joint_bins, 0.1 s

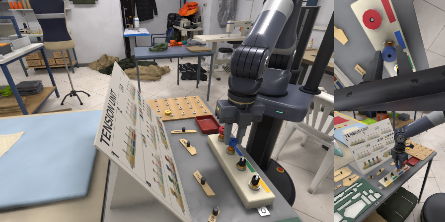R joints -5 47 71 0 62 140, 586 45 78, 0 0 -100, -71 70 0, 26. Torso joints 520. Base. Camera 1023 185 419, -64 -58 -50, -66 75 -2

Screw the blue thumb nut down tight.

128 128 127 128 128 163 94 128 128 128 128
